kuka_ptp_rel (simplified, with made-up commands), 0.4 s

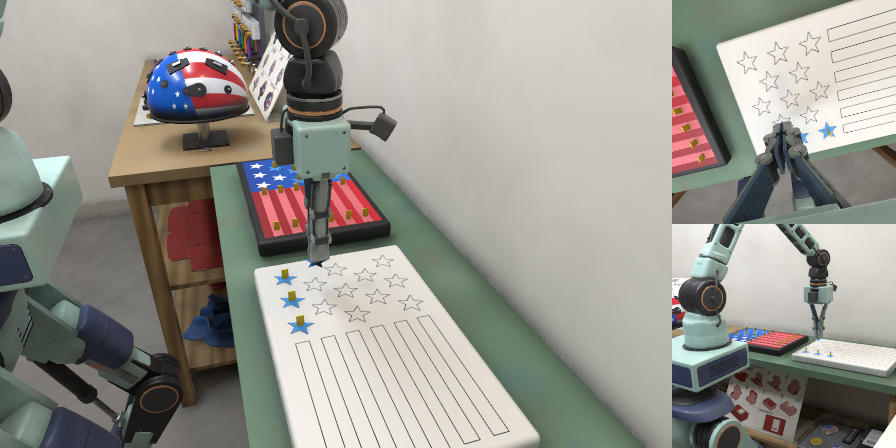R joints 10 26 -12 111 8 45 -28, 450 -156 100, -1 1 -100, 0 -100 -1, 0. Torso joints 342. Base. Camera 331 -677 442, 23 84 -50, 96 -27 -1

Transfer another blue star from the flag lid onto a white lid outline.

PTP_REL {A1 3.62, A2 3.60, A3 -1.46, A4 -2.28, A5 2.17, A6 -0.99, A7 -6.24}
